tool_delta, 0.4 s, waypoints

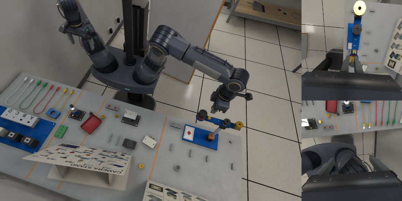R -334 648 755, 0 100 0, -95 0 30, 110. L 349 676 386, 1 100 1, -29 1 -96, 14. Base. Camera 1002, 6 85 53, 100 -7 0

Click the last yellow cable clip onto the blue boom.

R500500500499499500500 L526511511499500501497 B500500500
